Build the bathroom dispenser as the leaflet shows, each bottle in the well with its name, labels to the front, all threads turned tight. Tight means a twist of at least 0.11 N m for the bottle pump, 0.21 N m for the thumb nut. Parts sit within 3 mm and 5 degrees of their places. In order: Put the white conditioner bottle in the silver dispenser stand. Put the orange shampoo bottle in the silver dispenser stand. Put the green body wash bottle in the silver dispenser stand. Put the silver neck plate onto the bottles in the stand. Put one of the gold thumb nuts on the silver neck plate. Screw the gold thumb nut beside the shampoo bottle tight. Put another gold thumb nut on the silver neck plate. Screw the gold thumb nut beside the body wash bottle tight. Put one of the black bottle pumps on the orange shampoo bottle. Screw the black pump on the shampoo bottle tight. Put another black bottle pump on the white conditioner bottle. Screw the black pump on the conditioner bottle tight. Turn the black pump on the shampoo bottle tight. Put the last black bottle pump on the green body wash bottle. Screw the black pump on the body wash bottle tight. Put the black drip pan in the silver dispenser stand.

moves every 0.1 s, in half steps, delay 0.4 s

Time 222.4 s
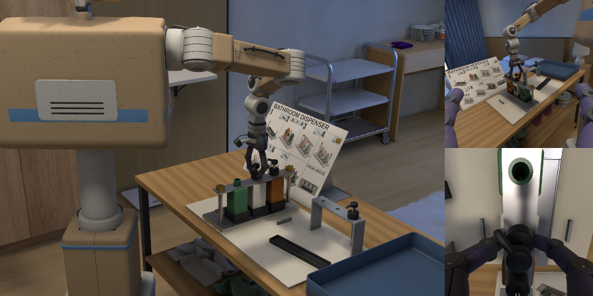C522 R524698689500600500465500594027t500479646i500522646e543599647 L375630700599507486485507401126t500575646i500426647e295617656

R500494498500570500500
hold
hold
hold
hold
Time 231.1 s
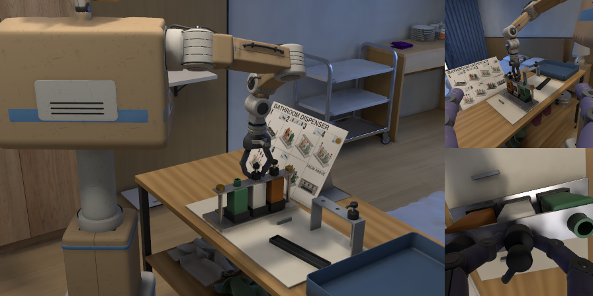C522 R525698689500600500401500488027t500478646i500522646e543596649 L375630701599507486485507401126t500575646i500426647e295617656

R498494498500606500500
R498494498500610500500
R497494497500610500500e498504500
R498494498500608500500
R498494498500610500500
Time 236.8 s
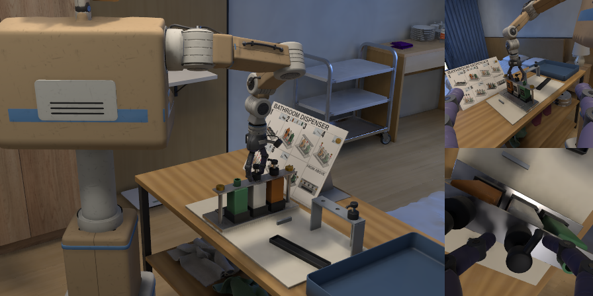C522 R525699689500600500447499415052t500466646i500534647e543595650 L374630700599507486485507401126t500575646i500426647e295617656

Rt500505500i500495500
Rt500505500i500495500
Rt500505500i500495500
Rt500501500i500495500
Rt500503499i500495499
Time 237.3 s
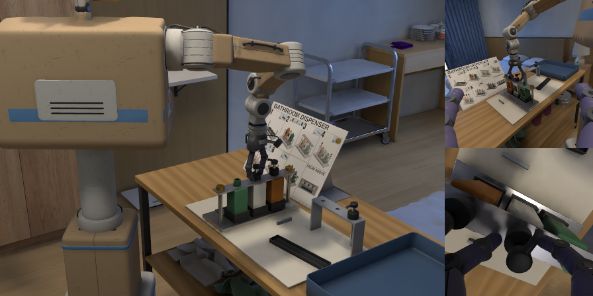C522 R525699689500600500447499415037t500474646i500527647e543595650 L374630700599507486485507401126t500575646i500426647e295617656

Rt500511496i500485495
Rt500519493i500475490
Rt500521492i500472488
R500496498502524500500i500472488
R498496498502566500500t500517494i500475490
R498496498500598500500t500511496i500483494
R498496498500610500500t500510497i500485495
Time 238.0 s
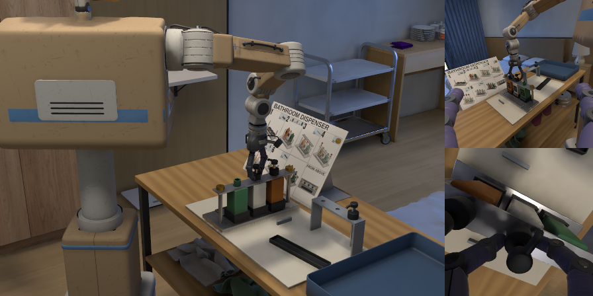C522 R525699689500600499447499415028t500478646i500522646e543595650 L374630700599507486485507401126t500575646i500426647e295617656

R498496498500612500500t500512496i500482494e497506503
R498496498500608500500t500514495i500479492
R500496498500612500500t500516494i500476491
R500496498500610500500t500518493i500474489
R500496500500610500500t500520492i500471488
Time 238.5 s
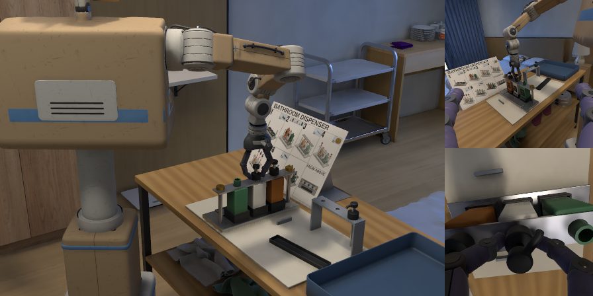C522 R525699689500600500402500478028t500478646i500523646e543596649 L374630700599507486485507401126t500575646i500426647e295617656

R500496500500610500500
R500496500500612500500
R500496500500610500500e498504502
R500496500500612498500
R502494500500612498500
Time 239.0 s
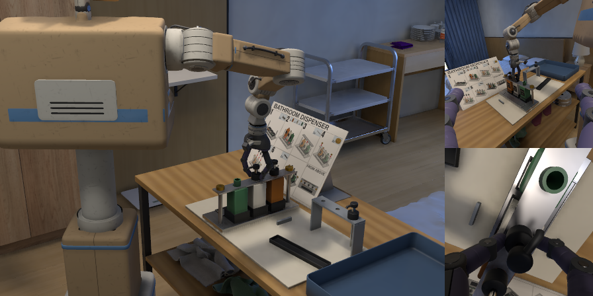C522 R525699689500600500429500570027t500479646i500522646e543599648 L374630700599507486485507401126t500575646i500426647e295617656

R502494498502594500500
R502494498502562500500
R502496498500536500500
R502494498500526500500
R502494498500526500500
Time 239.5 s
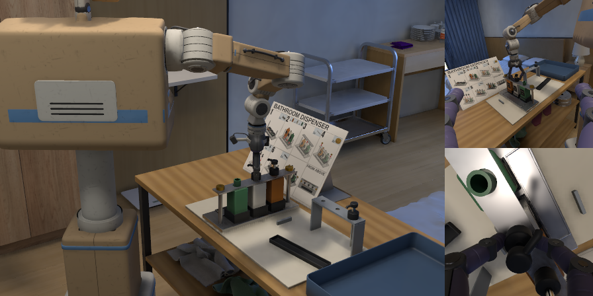C522 R524699689500600500515500599027t500478646i500522646e543601647 L374630701599507486485507401126t500575646i500426647e295617656

R500496498500526500500
R500496498500524500500
R500494498500516500500
R500494498500512500500
R500496498500510500500
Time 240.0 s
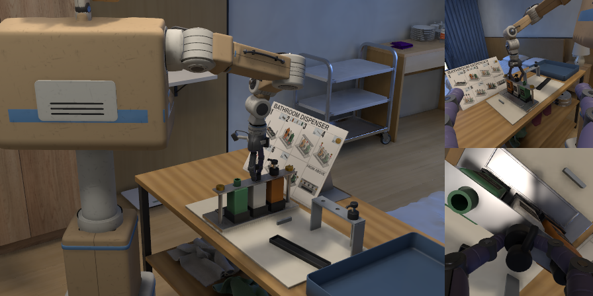C522 R525699689500600500542500591027t500478646i500522646e543602646 L374630700599507486485507401126t500575646i500426647e295617656

R500494498500510500500
R500494498500510500500
R500498498500498500500
hold
hold
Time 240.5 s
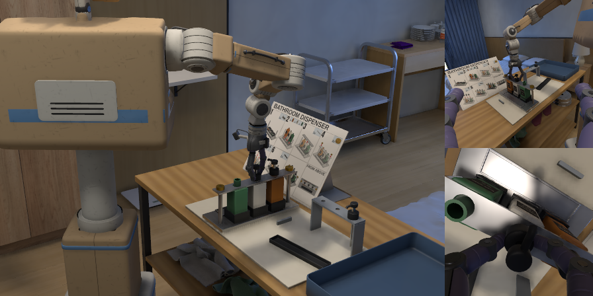C522 R525699689500600500552500586027t500478646i500521646e543602646 L374630700599507486485507401126t500575646i500426647e295617656

R500496498500500500500
hold
Rt500511496i500484494
Rt500501500i500498500
Rt500498500i500502500
Rt500497500i500504500
Rt500492500i500509500
Rt500483499i500517500
Rt500486500i500514500
Rt500492500i500509500
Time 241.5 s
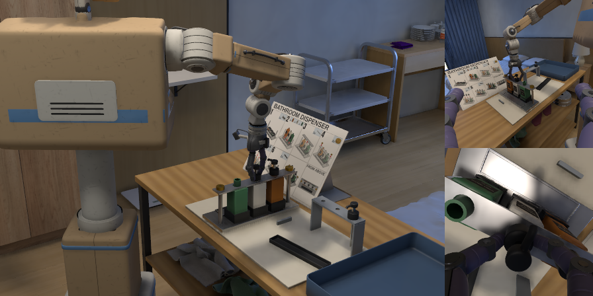C522 R525699689500600500551500586031t500476646i500523647e543602646 L374630700599507486485507401126t500575646i500426647e295617656

Ri500503500
hold
hold
hold
Rt500505500i500495500
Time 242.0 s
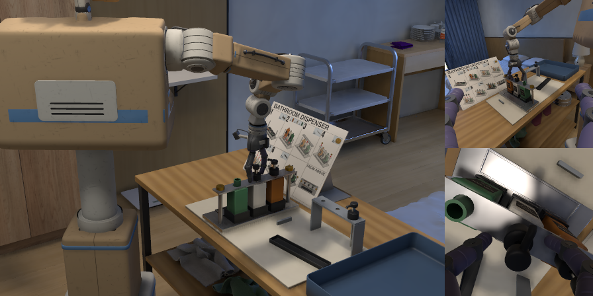C522 R525699689500600500551501586063t500460646i500539647e543602646 L374630700599507486485507401126t500575646i500426647e295617656

hold
Rt500505500i500495500
Rt500505500i500495500
Rt500505500i500495500
Rt500505500i500495500
Rt500505500i500495500
Rt500505500i500495500
Rt500505500i500495500
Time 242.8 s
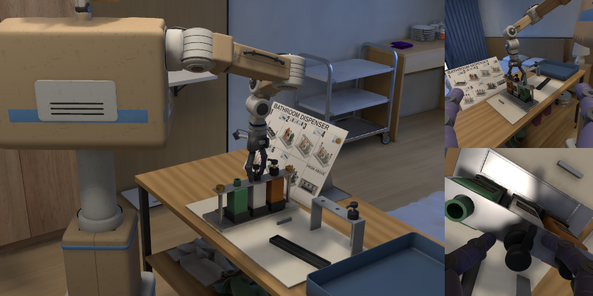C522 R525699689500600500551501586050t500467646i500533647e543602646 L374630700599507486485507401126t500575646i500426647e295617656

Rt500505500i500495500
Rt500505500i500495500
Rt500505500i500495500
Rt500500499i500495500
Rt500507498i500490497
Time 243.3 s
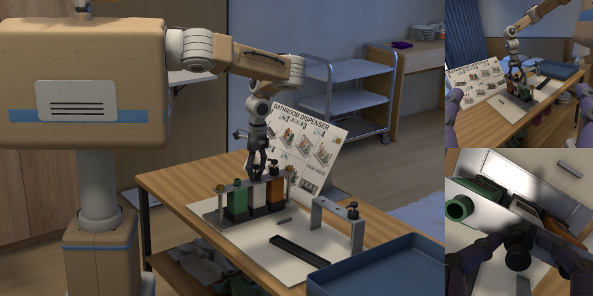C522 R525699689500600500551501586035t500474646i500526647e543602646 L374630700599507486485507401126t500575646i500426647e295617656

Rt500515494i500480492
Rt500522492i500472487
R497496497500502500500
R497496497500508500500i500472488
R500496498500514500500
R500496498500518500500
R500496498500518500500
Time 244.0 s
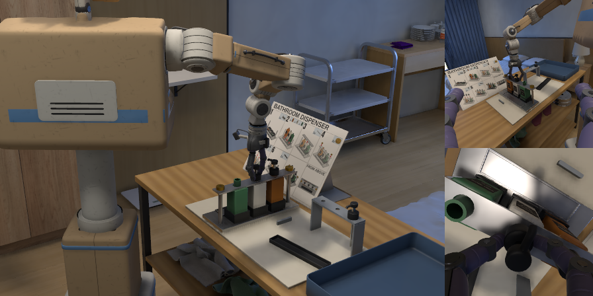C522 R525699689500600500551501586027t500478646i500521646e543602646 L374630700599507486485507401126t500575646i500426647e295617656

R500496498500518500500
R498496498502514500500
R498496498502510500500
R500496498500508500500
R500496498500498500500
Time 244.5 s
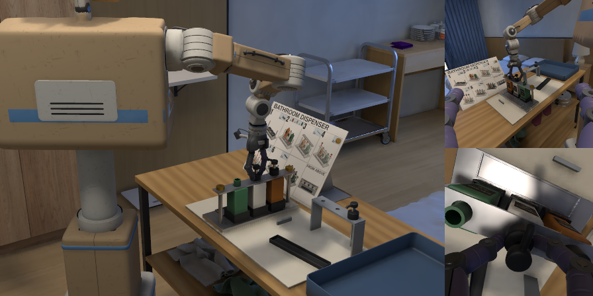C522 R525699689499600499561501579026t500478646i500521646e543602646 L374630700599507486485507401126t500575646i500426647e295617656

hold
hold
hold
hold
Rt500513495i500481493
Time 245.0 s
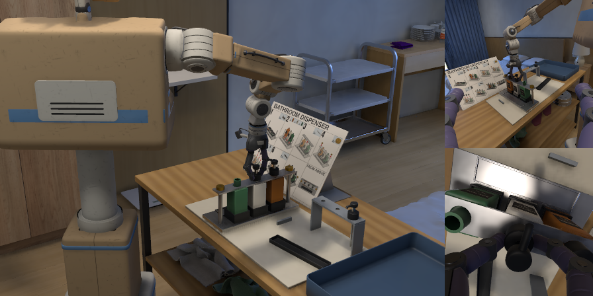C522 R525699689499600500564500577026t500478646i500521646e543602646 L374630700599507486485507401126t500575646i500426647e295617656

Rt500503499i500495499
Rt500498500i500501500
Rt500497500i500504500
Rt500494500i500507500
Rt500483500i500518500
Rt500485500i500515500
Rt500491500i500510500
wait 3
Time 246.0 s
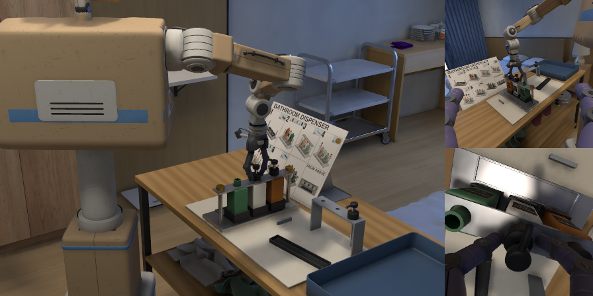C522 R525699689499600500564500577043t500469646i500529647e543602646 L374630700599507486485507401126t500575646i500426647e295617656

hold
R497470497
R499444496
R500432498
R504432501500496500500
R519434510500492500500e506462509
R535442519498490500500e503460514
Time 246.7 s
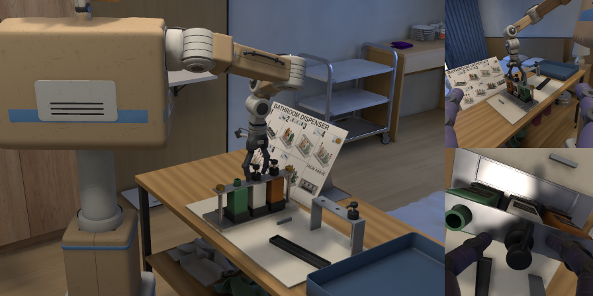C522 R525695689499600500564500576062t500460646i500539647e545600645 L374630701599507486485507401126t500575646i500426647e295617656

R549460528498486498500e496470519
R557482534498484498500e489484525
R548516530500486498500e485494532
R532544524502490500500e482510531
R520568516e477532528
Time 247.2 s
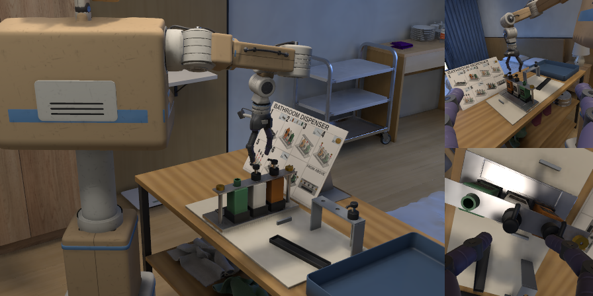C522 R530679692499600500560500580062t500460646i500539647e547591645 L374630700599507486485507401126t500575646i500426647e295617656

R510582506e474548522
R502572500502502498500
R500550498
R497526497
hold
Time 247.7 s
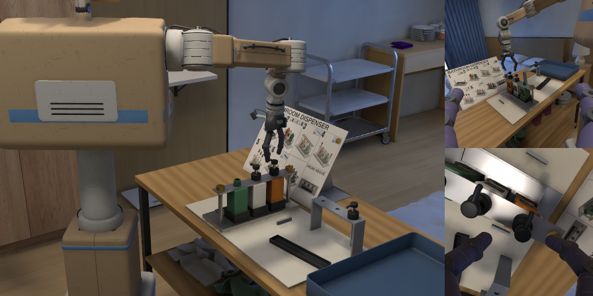C522 R540689699499600500552501585062t500460646i500539647e542596652 L374630700599507486486507401126t500575646i500426647e295617656

R497498497
hold
Rt500505500i500495500
hold
Rt500505500i500495500
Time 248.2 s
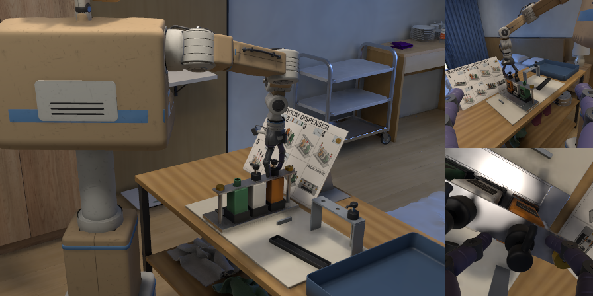C522 R540699699500600500553500585062t500460646i500539647e540599653 L374630700599507486485507401126t500575646i500426647e295617656

Rt500505500i500495500
Rt500505500i500495500
Rt500505500i500495500
Rt500505500i500494500
Rt500505500i500494500
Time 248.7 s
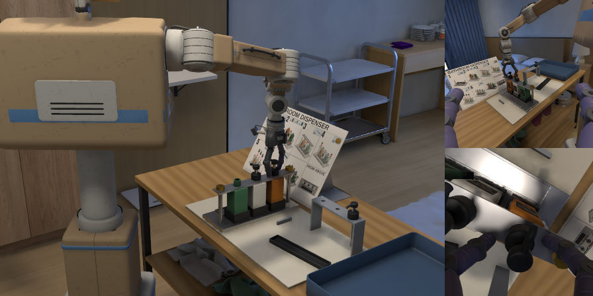C522 R540699699500600500553500585051t500466646i500534647e540599653 L374630700599507486485507401126t500575646i500426647e295617656

Rt500505500i500494500
Rt500505500i500494500
Rt500505500i500494500
Rt500505500i500499500
Rt500503499i500494498
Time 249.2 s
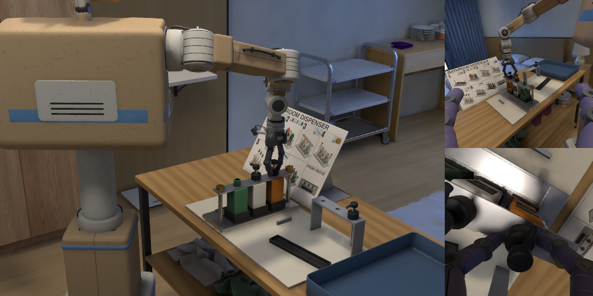C522 R540699699500600500553500585035t500474646i500526647e540599653 L374630700599507486485507401126t500575646i500426647e295617656

Rt500510496i500483494
Rt500517493i500472489
Rt500519492i500470487
R498496498500502500500t500519492
R498496498500508500500
R498496498500512500500t500519492
R498496498500516500500
R500496498500518500500
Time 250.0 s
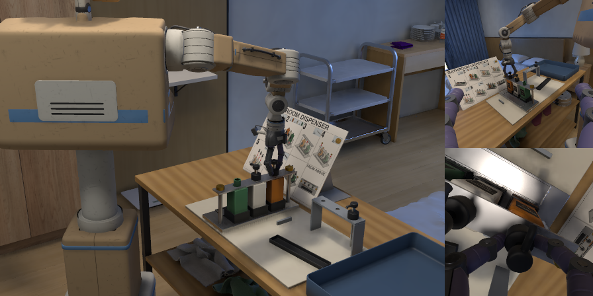C522 R540699699500600500553500585027t500479646i500522646e540600653 L375630701599507486485507401126t500575646i500426647e295617656

R499496496500518500500
R497496497500516500500
R498496498500496500500
hold
hold
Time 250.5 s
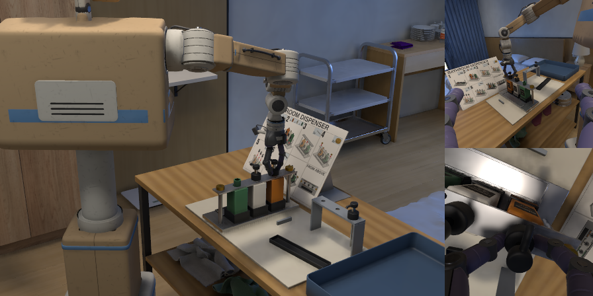C522 R540699699500600500563500578026t500479646i500522646e540600653 L375630700599507486485507401126t500575646i500426647e295617656

hold
hold
R499496496500504500500
R499496496500506500500
R499496496500508500500
R500496498500508500500
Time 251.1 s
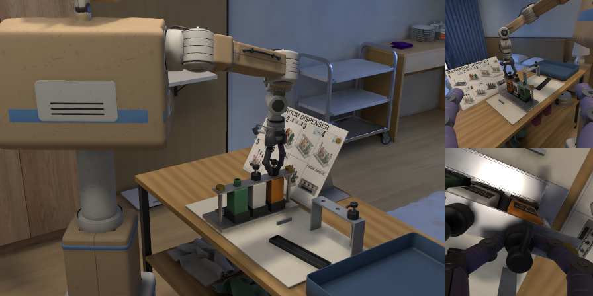C522 R540699699500600500562500578026t500479646i500522646e540600653 L374630700599507486485507401126t500575646i500426647e295617656

R500496498500506500500
hold
R499496496500500500500
hold
hold
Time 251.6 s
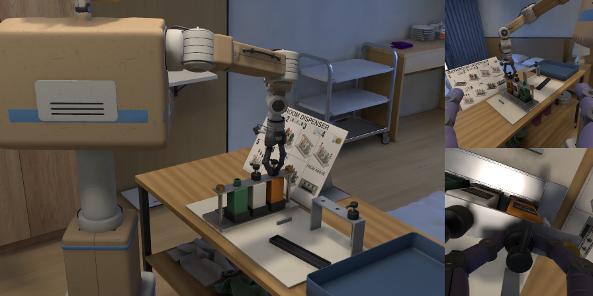C522 R540699699500600500566500575026t500479646i500522646e540600653 L374630700599507486485507401126t500575646i500426647e295617656

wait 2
Rt500513496i500480493
Rt500503499i500495499
Rt500498500i500501500
Rt500497500i500503500
R498496498t500494500i500506500
Rt500482500i500517500
Rt500485500i500515500
Ri500510500
Rt500498500
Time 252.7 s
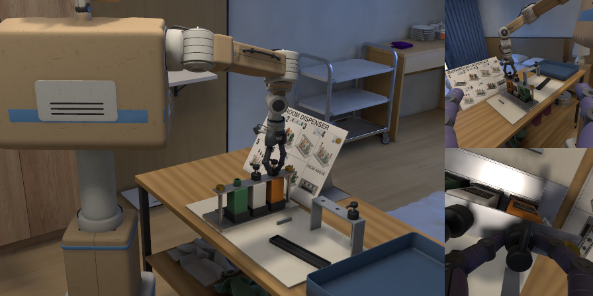C522 R540699699500600500566500576032t500476646i500524647e540600653 L374630700599507486485507401126t500575646i500426647e295617656

hold
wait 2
R499472496t500505500i500495500
R499450496
R499444496500498500500t500505500i500495500
R497456497500496500500t500501500i500499500
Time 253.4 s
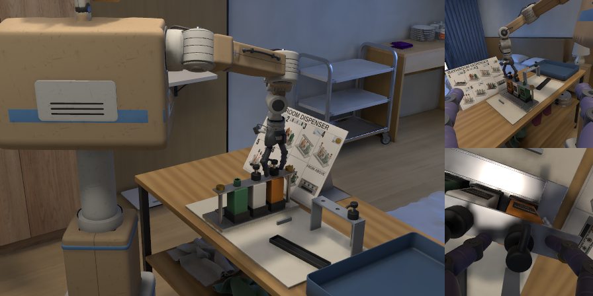C522 R540699699500600500566500575062t500460646i500539647e540600653 L374630700599507486485507401126t500575646i500426647e295617656

R501466496500488500500t500506499i500491498
R505474495500480500500t500503500i500497500
R514478489500472500500t500508499i500489498
R521480483500466500500t500500501i500501500
R532482477498464500500t500499500i500502500
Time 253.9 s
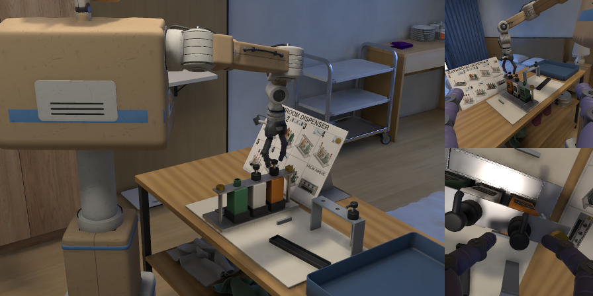C522 R540689699500600500564500577052t500466646i500534647e543595650 L374630700599507486485507401126t500575646i500426647e295617656

R541486470500462500500
R547490465500462500500
R552494460500464500500t500499500
R557496454500464500500
R559496450500462500500
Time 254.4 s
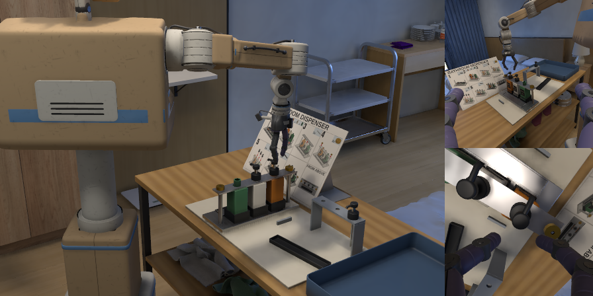C522 R546684695500600500540500592044t500470646i500529646e546592646 L374630700599507486485507401126t500575646i500426647e295617656

R560496448500462500500
R557494444500462500500
R554494441500462500500
R552492439500462500500
R551492435500462500500
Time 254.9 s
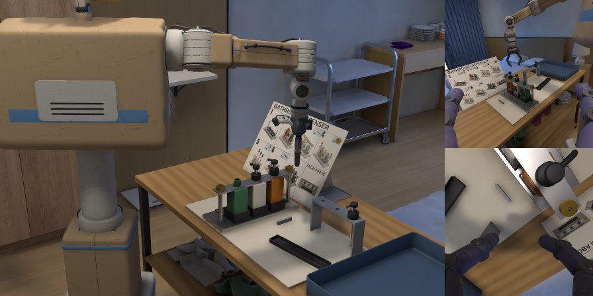C522 R561683684500600500507500600046t500468646i500531646e551589637 L375630700599507486485507401126t500575646i500426647e295617656

R548494432500462500500
R545496428500462500500
R544496429500464500500
R539498428500464500500
R537500426500462500500
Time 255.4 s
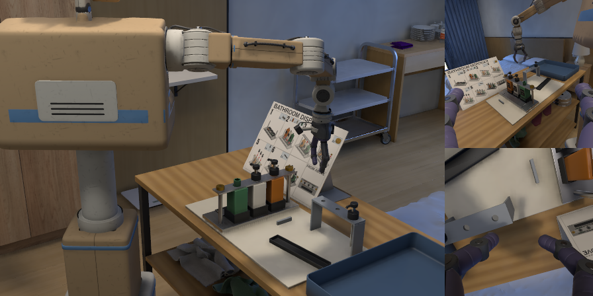C522 R576683669499600500473500596046t500468646i500531646e554586626 L375630700599507486485507401126t500575646i500426647e295617656

R535504427500462500500
R533506429502462498500
R528508434502462498500
R524510441502462500500
R518512453500464500500
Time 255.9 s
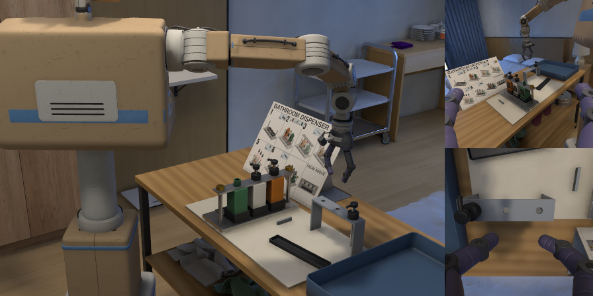C522 R587683650499600499442500582046t500468646i500531646e555583618 L375630700599507486485507401126t500575646i500426647e295617656

R514514462500466498500
R507512476500472498500
R501508487502480500500
R499504494500488500500
hold
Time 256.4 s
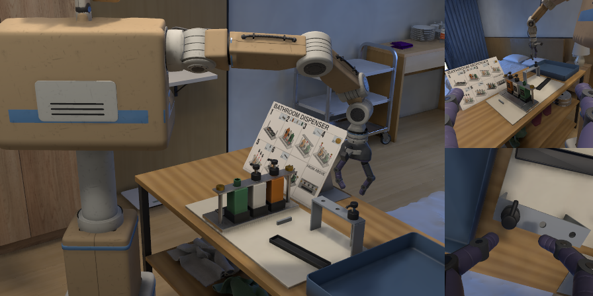C522 R594687636499600500418500558046t500468646i500531646e555582614 L375630700599507486485507401126t500575646i500426647e295617656

hold
hold
hold
hold
R498496498
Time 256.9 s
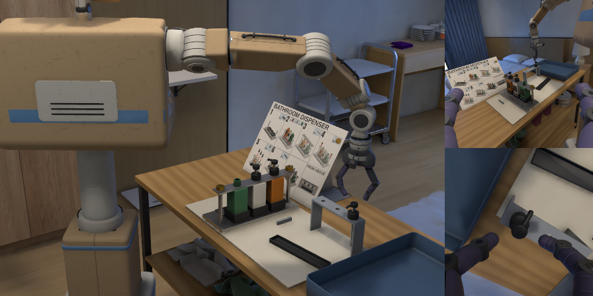C522 R595689634500600499411500547046t500468646i500531646e555582614 L375630700599507486485507401126t500575646i500426647e295617656

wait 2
R496518499
R496542499
R497554497
R500556498
R500546498
R497536497
R497518497
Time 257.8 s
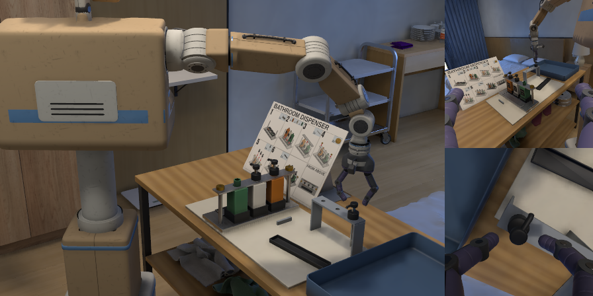C522 R594697634499600499412500547046t500468646i500531646e554587618 L375630700599507486486507401126t500575646i500426647e295617656

hold
hold
hold
Rt500505500i500496500
hold
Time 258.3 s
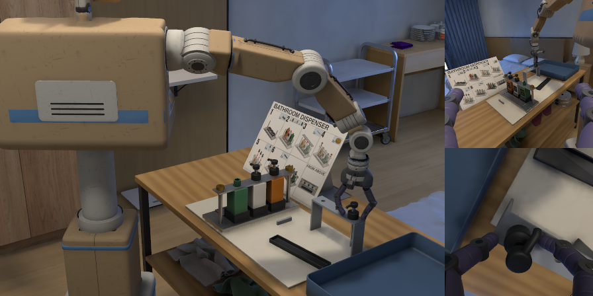C522 R594705634500600499412500547046t500468646i500531646e553595622 L375630700599507486485507401126t500575646i500426647e295617656

Rt500505500i500496500
Rt500505500i500496500
Rt500505500i500496500
Rt500505500i500496500
Rt500505500i500496500
Rt500504499i500494499
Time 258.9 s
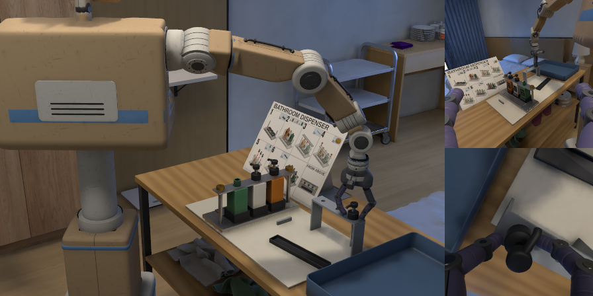C522 R594705634500600500412500547036t500474646i500526646e553595622 L375630700599507486485507401126t500575646i500426647e295617656

Rt500510496i500483495
Rt500517493i500473489
R498488498t500518492i500472488
R498470498t500519492i500471488
R498444498
R497420497
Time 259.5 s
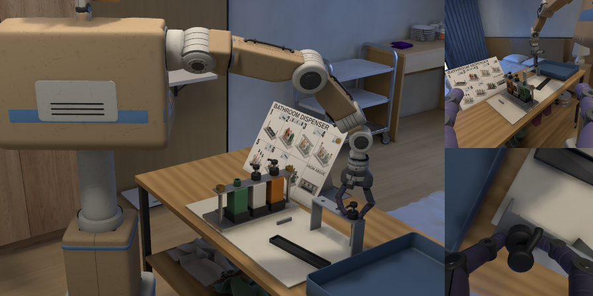C522 R594705634500600500412500547029t500479646i500524646e553594622 L375630700599507486485507401126t500575646i500426647e295617656

R497408497
R497406497
R495416497500502502500
R493428495500506502500
R483444489500514502500
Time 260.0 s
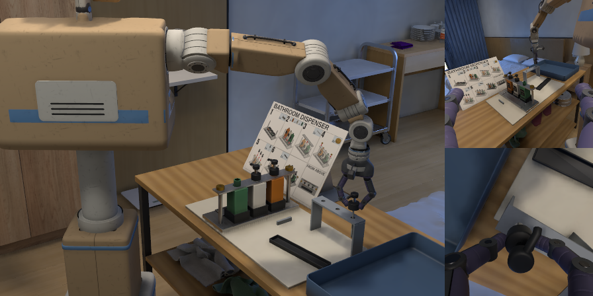C522 R595692634501600500412501547027t500479645i500523646e555583614 L375630700599507486485507401126t500575646i500426647e295617656

R473454479500522500500
R458468468500528500500
R441482458500532502500
R424498453500534502500
R413512452500536502500
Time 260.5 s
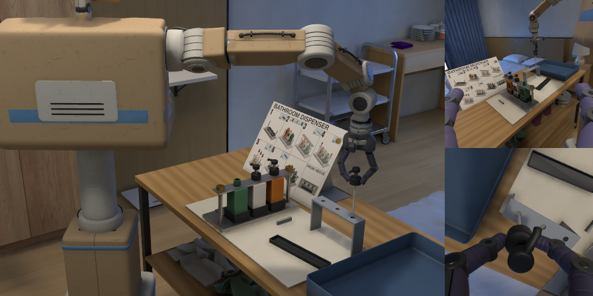C522 R593674633500600500415500553027t500479645i500523646e554573604 L375630700599507486485507401126t500575646i500426647e295617656

R406522453500536502500e478496439
R401530461500534502500e480504447
R397534472500532502500
R394534483500530502500
R393530499500528502500
